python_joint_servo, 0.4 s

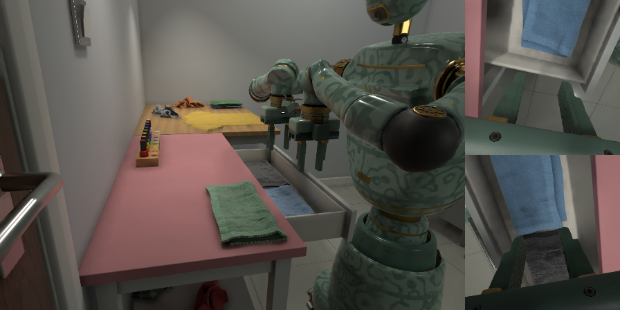R joints 90 29 -73 123 132 -131 49, 410 -89 881, -1 1 -100, 100 0 -1, 39. L joints 91 31 -75 126 133 -130 51, 399 96 882, -1 0 -100, -100 -1 1, 39. Torso joints 207. Base. Camera 733 707 1132, -21 -93 -32, -98 21 2
right.servo_j([1.564, 0.514, -1.279, 2.146, 2.312, -2.293, 0.854])
right.gripper.move(0.039)
left.servo_j([1.595, 0.538, -1.312, 2.197, 2.316, -2.264, 0.884])
left.gripper.move(0.039)
torso.move(0.207)
base.move(0.000, 0.000, 0.000)

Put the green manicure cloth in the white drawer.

right.servo_j([1.601, 0.307, -1.257, 1.827, 2.299, -2.344, 0.767])
left.servo_j([1.557, 0.672, -1.194, 2.053, 2.366, -2.359, 0.653])
